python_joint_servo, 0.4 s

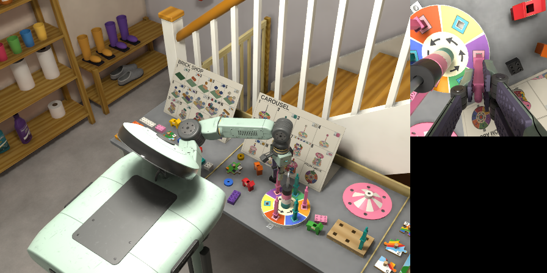R joints -38 104 74 109 71 100 141, 645 -146 136, 0 0 -100, 59 81 0, 11. Torso joints 572. Base. Camera -459 -636 1448, 59 45 -67, 56 -82 -6
arm.servo_j([-0.657, 1.818, 1.291, 1.902, 1.243, 1.748, 2.461])
arm.gripper.move(0.011)
torso.move(0.572)
base.move(0.000, 0.000, 0.000)

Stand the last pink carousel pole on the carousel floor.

arm.servo_j([-0.663, 1.787, 1.328, 1.930, 1.281, 1.717, 2.454])
arm.gripper.move(0.000)
